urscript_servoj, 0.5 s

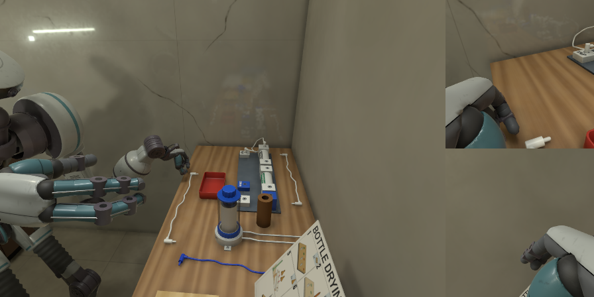R joints 75 34 -4 129 56 -77 96, 685 -141 511, 32 93 -21, 95 -32 1, 119, tips 21 -14 152, 30 130 154, 6 130 155. L joints 15 12 41 140 -11 -103 75, 380 614 32, 40 13 -91, 28 -96 -1, 13, tips 24 -35 133, 26 -82 135, 9 -54 93. Torso joints 414. Base. Camera 984 -397 724, -33 84 -44, 93 37 -1
servoj([1.3036, 0.5850, -0.0756, 2.2532, 0.9713, -1.3399, 1.6725]) # right
rq_move(0) # right
set_thumb([0.021, -0.014, 0.152]) # right
set_index([0.030, 0.130, 0.154]) # right
set_middle([0.006, 0.130, 0.155]) # right
servoj([0.2690, 0.2111, 0.7174, 2.4408, -0.1933, -1.7976, 1.3086]) # left
rq_move(227) # left
set_thumb([0.024, -0.035, 0.133]) # left
set_index([0.026, -0.082, 0.135]) # left
set_middle([0.009, -0.054, 0.093]) # left
set_torso([0.414])
set_base([0.000, 0.000, 0.0000])

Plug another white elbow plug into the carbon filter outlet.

servoj([0.3123, 0.2332, 0.7061, 2.3799, -0.1938, -1.7872, 1.3092]) # left
rq_move(226) # left
set_thumb([0.024, -0.034, 0.133]) # left
set_base([0.000, 0.000, -0.0001])
